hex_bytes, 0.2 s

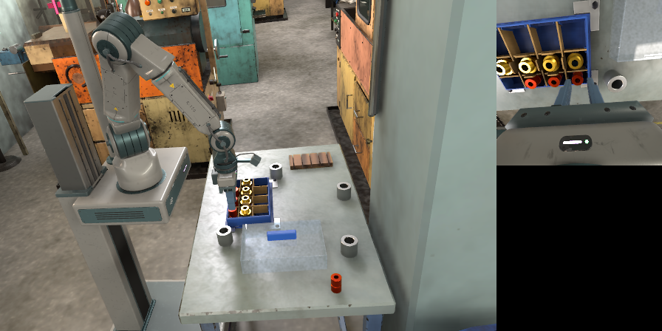R -129 719 977, 0 100 0, -2 0 -100, 30. Base. Camera 796, -6 52 85, 99 11 0

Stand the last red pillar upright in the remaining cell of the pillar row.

92F949728800800800B9D800800800
